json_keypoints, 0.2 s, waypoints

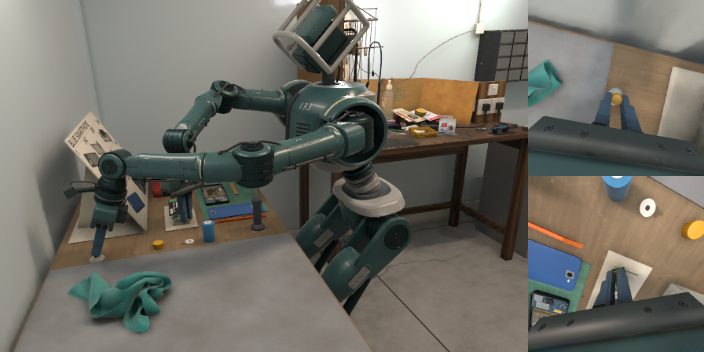R 487 127 23, 0 0 -100, 80 60 0, 6. L 698 249 27, 35 1 -94, 1 -100 0, 16. Base. Camera 499 1144 480, -21 -92 -33, -97 24 -4
{"right": {"points": [487.3, 126.8, 143.2, 476.8, 119.3, 23.2, 497.5, 134.8, 23.2]}, "left": {"points": [655.8, 248.8, 139.1, 698.3, 231.2, 26.8, 697.8, 267.7, 26.8]}, "base": [0.0, 0.0, 0.000]}

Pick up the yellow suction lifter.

{"right": {"points": [485.6, 117.2, 173.2, 477.4, 110.7, 53.2, 492.3, 124.0, 53.1]}, "left": {"points": [655.9, 249.3, 139.6, 698.4, 239.7, 27.3, 698.1, 260.1, 27.3]}, "base": [0.1, -0.8, 0.000]}
